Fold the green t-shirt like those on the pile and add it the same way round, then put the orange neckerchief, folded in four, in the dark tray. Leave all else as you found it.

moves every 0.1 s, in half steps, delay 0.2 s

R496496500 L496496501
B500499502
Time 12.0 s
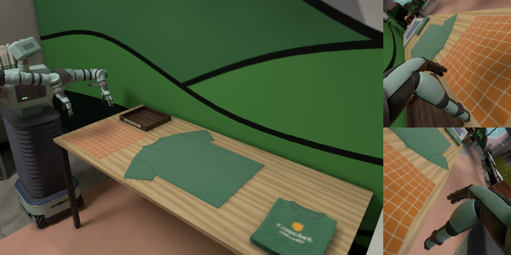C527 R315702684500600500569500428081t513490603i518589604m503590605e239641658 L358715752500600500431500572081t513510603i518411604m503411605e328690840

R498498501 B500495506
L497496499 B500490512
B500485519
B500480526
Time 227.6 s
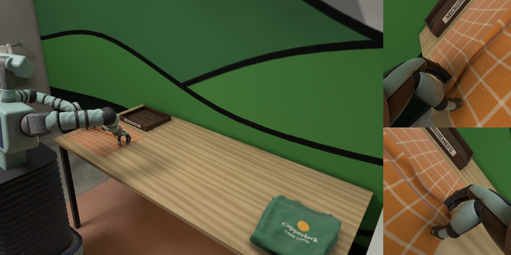C527 R399755681500600501561499579045t512510604i518567605m504567605e399670601 L331755733500600501440501420042t513488604i518435605m504433605e244693721

Rt501512498i500492499m500493499 Lt500498500i500503500m500504500
Rt500502500i500497500 Lt499503502m500503501
Rt499496502i500500501m500497501 Lt499504502i500500501
Rt499495502i500501501 Lt499504502
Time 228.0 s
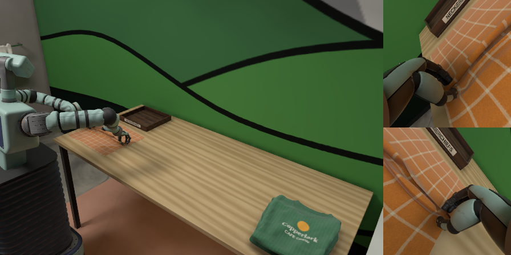C527 R399755681500600501561499579014t514529601i517553603m504559603e399670601 L331755734501600501440501420016t514471601i518445604m504440604e244693721

hold
Rt499496501m500499501 Lt499502501
Lm500501500
Rt500502500i500497500m500497500 Lt500497500i500503500m500503500
Rt501510497i500493498m500495499 Lt500490497i500508498m500505499
Rt501515495i500489497m500494498 Lt501484494i499512496m500507498
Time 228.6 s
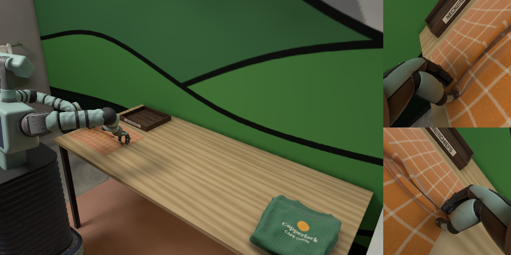C527 R399755681500600501561499579016t513526603i517554604m504556604e399670601 L331755734501600501440501420018t514474604i518445605m504442605e244693721

Rt501514495i500491497m500494498 Lt501485494i499511496m500507498
Ri500493498 Lt501489496
Rt500509497i499493498 Li500508498
Rt500509497i499492498m500496500 Li500508498m500502500
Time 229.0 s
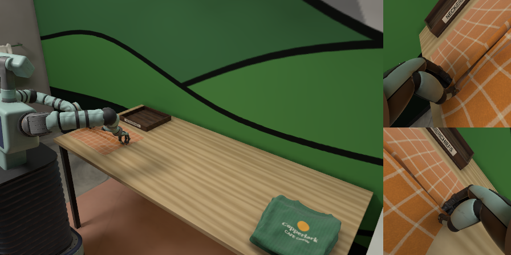C527 R399755681500600501561499579002t514534601i518548603m504550603e399670601 L331755733501600501440501420003t513466601i517451603m504449603e244693721

Rt500510497 Lt502490496i500508498m500503500
Rt501511496i500491497m500495499 Lt501490496i500507498m500503500
Rt501512496i500490497 Lt501489496i500507498m500503500
Ri500490496m500495498 Lt501488496i499508498
Ri500489496 Li499508497m500503499
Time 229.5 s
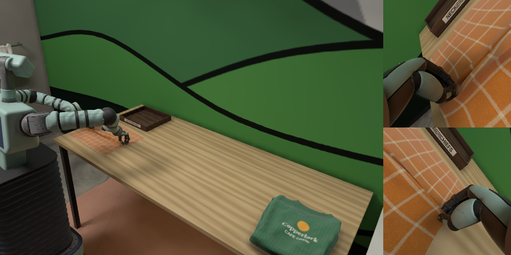C527 R399755681500600501561499579001t514534602i517547604m503548604e399670601 L331755733501600501440501420000t513465602i518454603m504452603e244693721

Rt500513495m500495499 Lt501487495i499509497m500504499
Lt502486494
Ri498489495m501494498
Rt500514494i498488495 Li500510496
Lm500504499
hold
R499500498 L499500498
R499494496 L499492498500502500500t501485494
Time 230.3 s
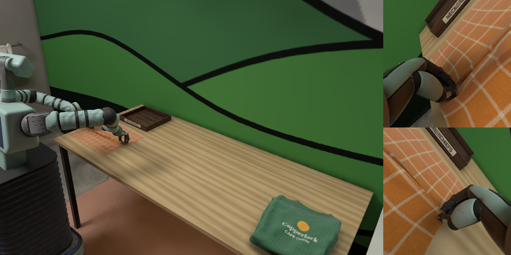C527 R399755681500600501561499579000t514534603i518547605m504547604e399670601 L331755734501600501440501420000t514466603i518454604m504453604e244693721

R499486496500502500500 L497484499
R499476496 L497474497500502500500
R496468495 L496468495
R495464493 L495466493t501485494i498511496
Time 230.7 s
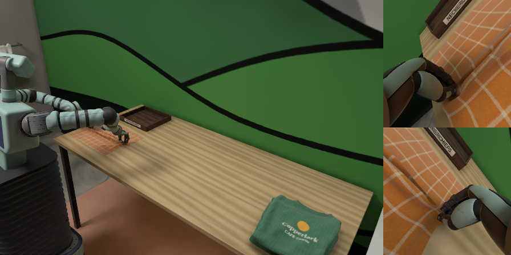C527 R399753680500600501562499579000t514534603i518547605m504545604e399669601 L331753734501600501439501421000t513465603i518454604m504453604e244692721

R495464491 L495464491
R492466490 L494464490m500504498
R491468488 L491468488t502484493i500512495m500505498
R490468487e499474496 L491470488
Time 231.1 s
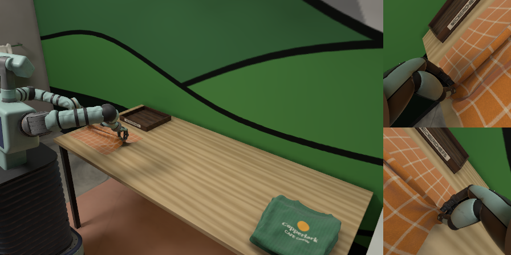C527 R398745679500600501561499579000t514534603i518546605m504545604e400663598 L330745732501600501438501421000t512465603i516454605m503453604e242687722

R489472487e499476496 L490472487498500501500
R491478488498500501500 L490476487
R492482490 L492482490
R495490493 L496490495
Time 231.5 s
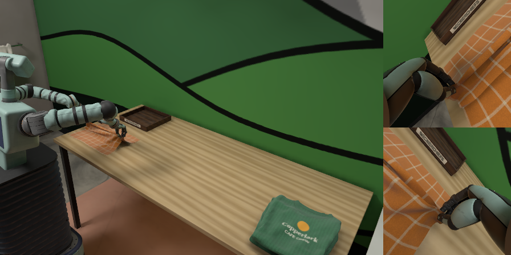C527 R396740677500600501561499579000t514534603i518546605m504545604e400658596 L328740729501600500438501421000t513465603i517454605m503454604e240684723

hold
hold
hold
hold
hold
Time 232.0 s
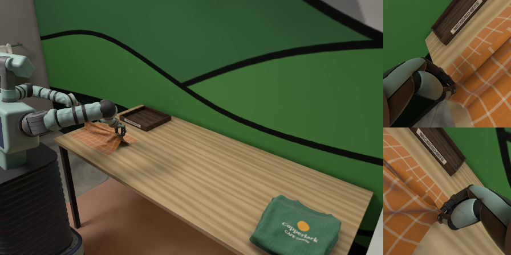C527 R396739676500600500561500579000t514534603i518546605m504545604e400657595 L328739729500600500438500421000t513465603i517454605m503454604e240684723

hold
hold
hold
hold
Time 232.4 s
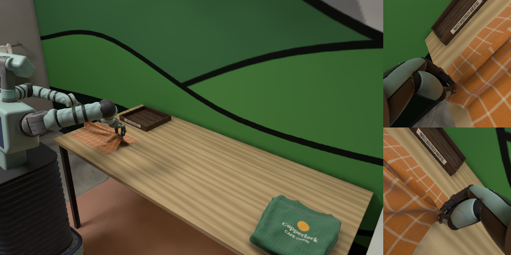C527 R396739676500600500561500579000t514534603i518546605m504545604e400657595 L328739729500600500438500421000t512465603i517454605m503454604e240684723

hold
hold
L497496499
hold
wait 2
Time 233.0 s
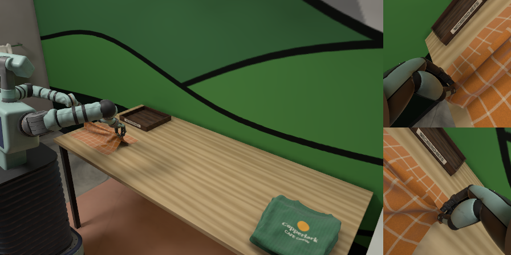C527 R396739676500600500561500579000t514534603i518546605m504545604e400657595 L328739729500600500438500421000t512465603i517454605m503454604e239684723

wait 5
R500494500 L499494498
R504486505 L503486503
R508480510502500499500 L508474510502500499500
R510474515504500499500 L512466515504500499500
R514470518503500497500 L515462518
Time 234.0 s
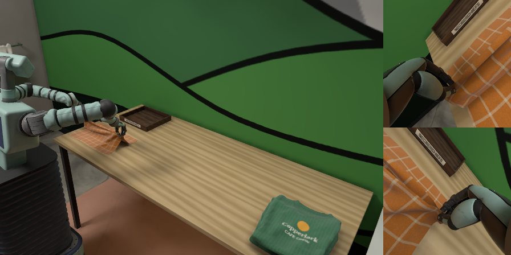C527 R397737677500600500561500579000t514534603i518546605m504545604e400656595 L328737730500600500438500421000t512465603i517454605m503453604e240683723

R517470521503500497500 L518462519503500497500
R518468523503500497500 L519460521
R521466526505502496500 L520458524504500499500
R523466527 L522456528506500498500
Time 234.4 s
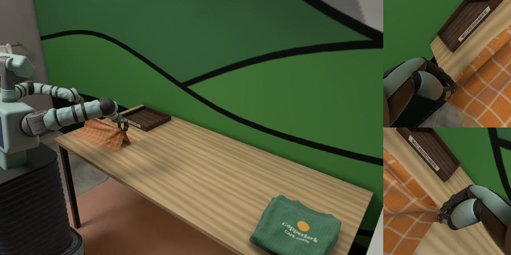C527 R400731682502600503561497579000t514534603i518546605m504545604e399654596 L332729734502600502438503421000t512465603i517454605m503453604e242680724

R524468529506500498500 L524456529505500496500
R525470531505500496500 L527458530505500496500
R526472533505500496500 L528460532505500496500
R526474533505500496500 L526462533505500496500
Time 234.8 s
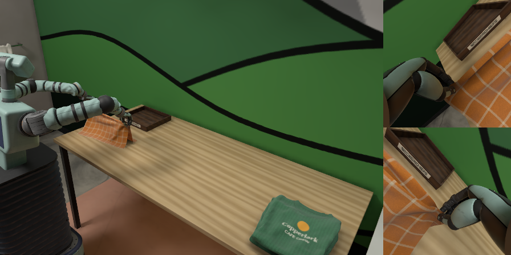C527 R406725689504600506562493578000t514534603i518546605m504545604e398652599 L338720741504600505438506421000t512465603i517454605m503453604e246676724

R526476533507500495500 L528464534507502495500e526486496
R528476534507500495500 L528466534507500495500
R528478534507500495500 L528468534507500495500
R526480533506500493500 L528470534506500493500
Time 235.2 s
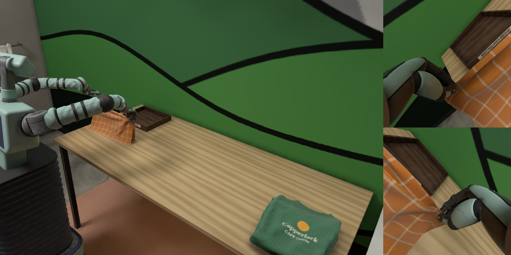C527 R413719698507599510562488578000t514534603i518546605m504545604e396653604 L346712750507599509438512422000t512465603i517454605m503453604e253672723

R526484533506500493500 L528472534506500493500
R525484531505500496500 L526476533507500495500
R523486527505500496500 L525480531505500496500
R521488526505500496500 L524480529505500496500
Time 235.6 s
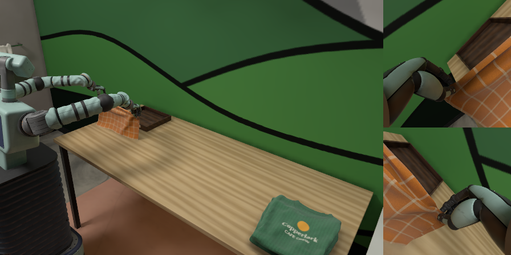C527 R420716706510599513561483577000t514534603i518547605m504545604e393655610 L353707758510599513439517423000t512465603i517454605m503453604e260671721

R519490522505500496500 L520484524506500498500
R515492518 L516488519506500498500
R505494509 L508490510
R500496500502502499500
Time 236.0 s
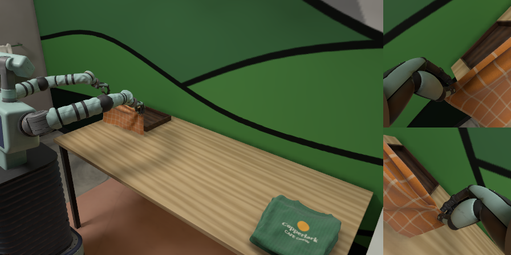C527 R424714711512598516560480577000t514534603i518547605m504545604e391657614 L357704764512598515439519423000t512465603i517454605m503453604e265671719

hold
hold
hold
hold
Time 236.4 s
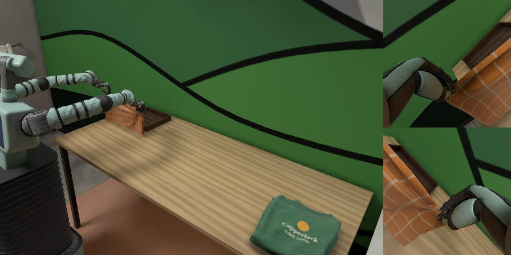C527 R425714712513598516561479577000t514534603i518546605m504545604e391658615 L358703765512598517439521423000t512465603i517454605m503453604e266670719

hold
hold
hold
R496496495
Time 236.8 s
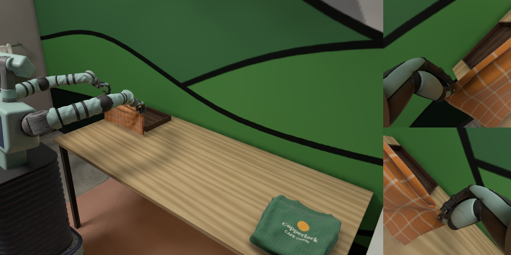C527 R425714712513598516561479577000t514534603i518546605m504545604e391658615 L358704765512598517439521423000t512465603i517454605m503453604e266670719

hold
hold
hold
hold
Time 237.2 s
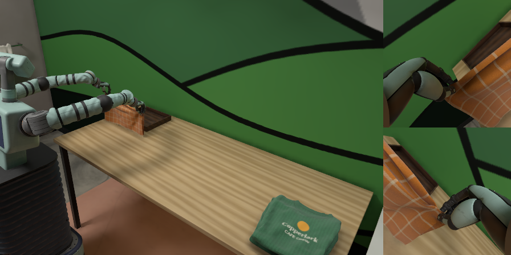C527 R425714712513598516561479577000t514534603i518546605m504545604e391658615 L358703765512598517439521423000t512465603i517454605m503453604e266670719

hold
hold
hold
hold
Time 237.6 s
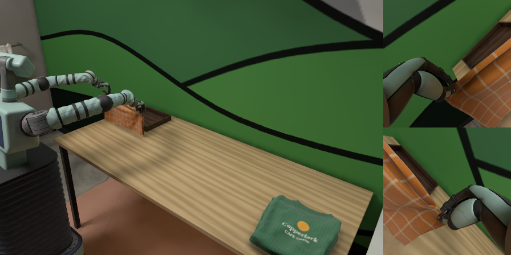C527 R425714712513598516561479577000t514534603i518547605m504545604e391658615 L358703765512598517439521423000t512465603i517454605m503453604e266670719

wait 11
R493500492 L493496492
R489502487498500501500 L489496487498500501500
R485504482 L485498482496500501500
R481506479497500503500 L483498479496500501500
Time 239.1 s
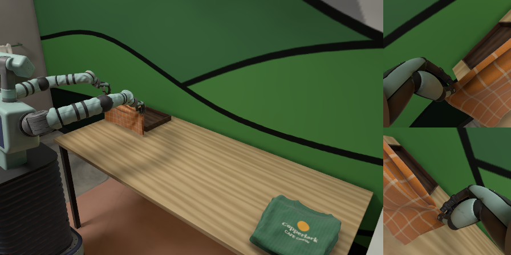C527 R424715711513598516561479576000t514534603i518546605m504545604e391658615 L358703765512598517439521424000t512465603i517454605m503453604e266670719

R481508478 L481496479
R482508477497500503500 L481498479497500503500
R481508478 L481502478495500504500
R481510478496500501500 L481504478
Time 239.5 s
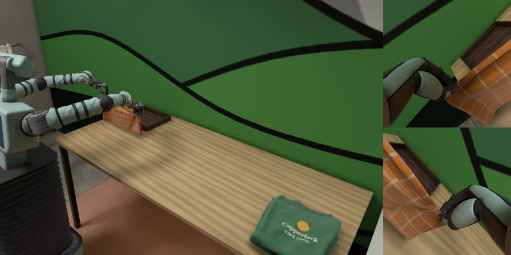C527 R420717707511598514561482577000t514534603i518546605m504545604e393656611 L354704760511598515439518423000t512465603i517454605m503453604e261670721

R481512478494500502500 L482506477496500501500
R481510478497500503500 L483508479e491496504
R483510479497500503500 L484508481497500503500e490498502
R484510481 L485508482497500503500e492504501
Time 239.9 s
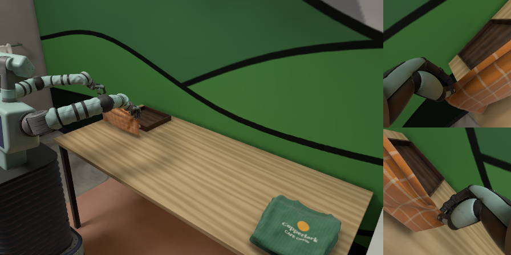C527 R417720703509599512562485577000t514534603i518546605m504545604e394655609 L351705756510599512439515423000t512465603i517454605m503453604e257671722

R487508484 L487508484
R489506487498500501500 L489508487498500501500
R493502492 L493504492
L497498497498500501500
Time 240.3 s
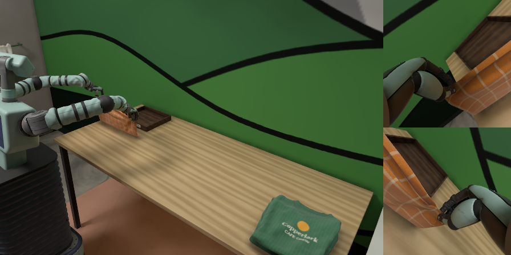C527 R413723699508599510562487578000t514534603i518546605m504545604e395655606 L347708752508599511438513422000t512465603i517454605m503453604e254671723

hold
hold
hold
hold
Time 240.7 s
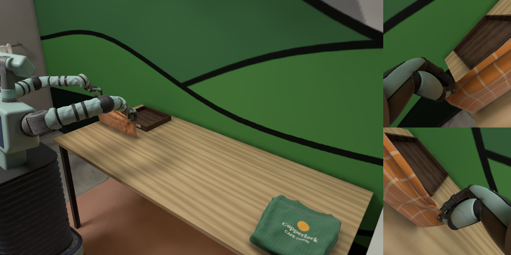C527 R413723698508599510562487578000t514534603i518546605m504545604e395655606 L347709752508599509438512422000t512465603i517454605m503453604e254671723

hold
L500502500
L503510503
L504514505
L501514504
L501516502
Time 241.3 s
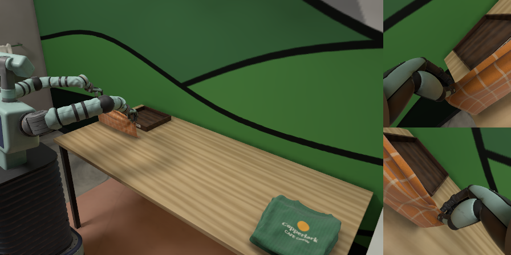C527 R413723698508599510562487578000t514534603i518546605m504545604e395655606 L347711753508599509438512422000t512465603i517454605m503453604e254672722

L500518500
L497516499
L496516495
L495514491498500501500
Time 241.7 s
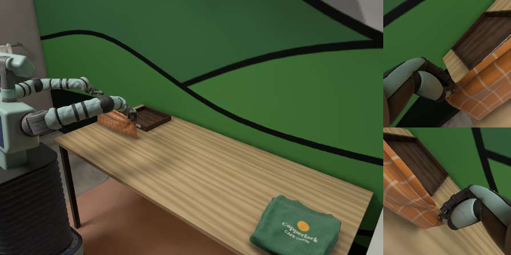C527 R413723698508599510562487578000t514534603i518546605m504545604e395655606 L348715753507599509438512422000t512465603i517454605m503453604e255674722

L493512492
L492512490
L492508490501500502500
L495502493
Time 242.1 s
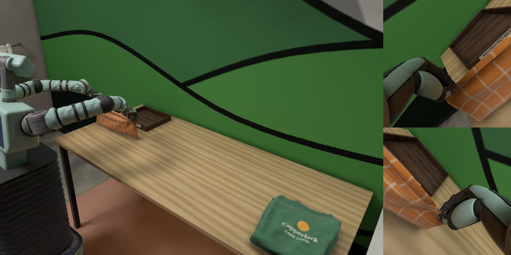C527 R413723698508599510562487578000t514534603i518546605m504545604e395655606 L347719752507599509438511422000t512465603i517454605m503453604e254677722

hold
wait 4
L497494499
L500488500
L503482503501500497500
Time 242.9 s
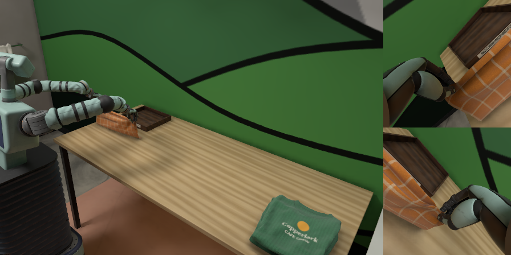C527 R413723698508599510562487578000t514534603i518546605m504545604e395655606 L346720751506599509438511422000t512465603i517454605m503453604e254677722

L507480508503500497500
L508480510
L511484511503500497500
L511488513505500496500
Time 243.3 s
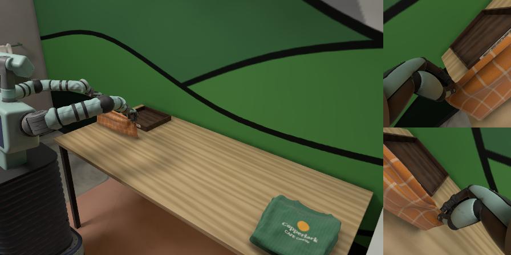C527 R413723698508599510562487578000t514534603i518546605m504545604e395655606 L348717753508599510438512422000t512465603i517454605m503453604e255675722

L512492515
L515494518504500499500
L515494518505500496500
L515494516505500496500
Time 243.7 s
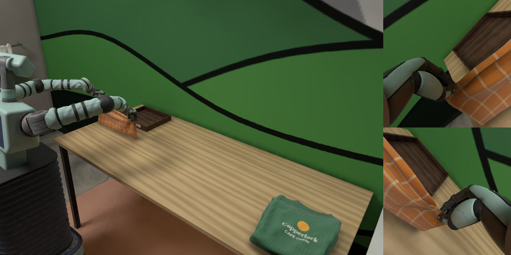C527 R413723698508599510562487578000t514534603i518546605m504545604e395655606 L351715757509599512439515422000t512465603i517454605m503453604e259675721

L512496515
L511496511504500499500
L507496506
L500496500
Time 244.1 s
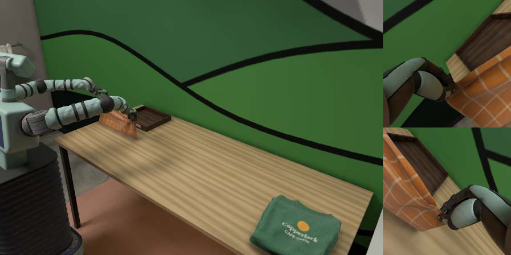C527 R413723698508599510562487578000t514534603i518546605m504545604e395655606 L355715761511598514439518423000t512465603i517454605m503453604e262676720

hold
hold
hold
hold
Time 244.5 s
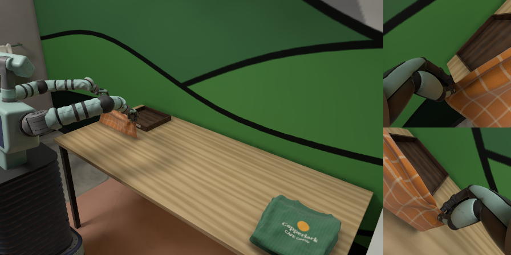C527 R413723698508599510562487578000t514534603i518546605m504545604e395655606 L355715761511598515439519423000t512465603i517454605m503453604e263676720

hold
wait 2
L493504494
L489510489498500501500
L486512486496500501500
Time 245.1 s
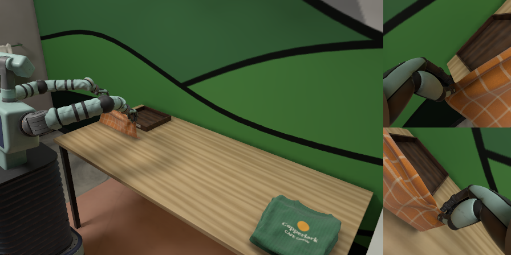C527 R413723698508599510562487578000t514534603i518546605m504545604e395655606 L355715761511598515439519423000t512465603i517454605m503453604e262676720

L485514482
L481514479497500503500
L478514476
L477514474497500503500e484502504
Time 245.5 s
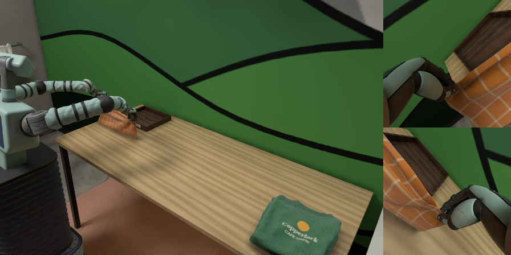C527 R413723698508599510562487578000t514534603i518546605m504545604e395655606 L353718759511598514439518423000t512465603i517454605m503453604e260678721

R499498496 L477514474495500504500e486500503
R495504493499500503500 L477516474494500502500
R491510488 L479520474494500502500
R487514484498500501500 L479520474
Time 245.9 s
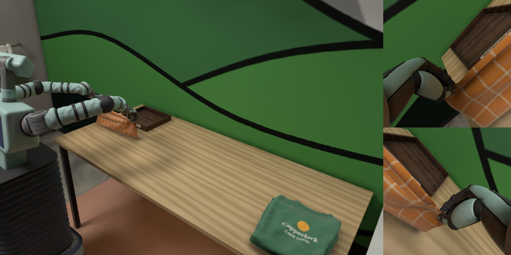C527 R413723698508599510562487578000t514534603i518546605m504545604e395655606 L348722754508599511439514422000t512465603i517454605m503453604e255678722

R485518482 L480520476499500503500
R484520481498500501500 L481520478499500503500
R485522478497500503500 L483520479
R486522480497500503500 L484520481496500501500
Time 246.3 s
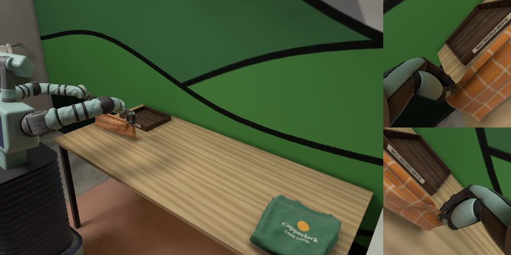C527 R410728695507599508562489578000t514534603i518546605m504545604e396656604 L343728748507599509438511422000t512465603i517454605m503453604e250681722

R485520482 L485518482
R487516484496500501500 L488516485
R488512485 L490512487
R493506492 L495504491
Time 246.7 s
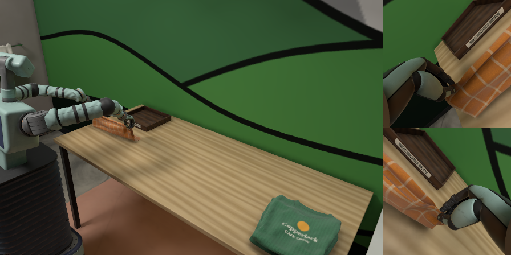C527 R407733691505600506562492578000t514534603i518546605m504545604e397658603 L340733744506600507438509422000t512465603i517454605m503453604e247684722

hold
hold
hold
hold
hold
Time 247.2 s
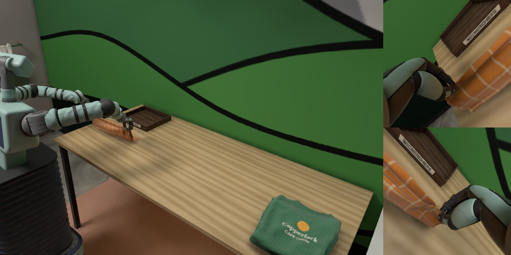C527 R406735690504600505562493578000t514534603i518546605m504545604e397658603 L339734743506600507438509422000t512465603i517454605m503453604e247684722

hold
R495502491 L493504492
R490510487 L488510485
R487514484 L485514482
R485518482 L484518481
R484520481 L483520479
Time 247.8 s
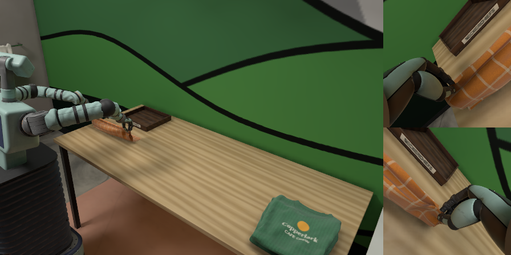C527 R405736688504600505562493578000t514534603i518546605m504545604e398659602 L338736741506600507438509422000t512465603i517454605m503453604e245685722

R485520478 L481522478502500499500
R485522478 L480522476
R483524479 L480524476502500499500e489512498
R483524479499498503500 L482524475503500497500e489512498
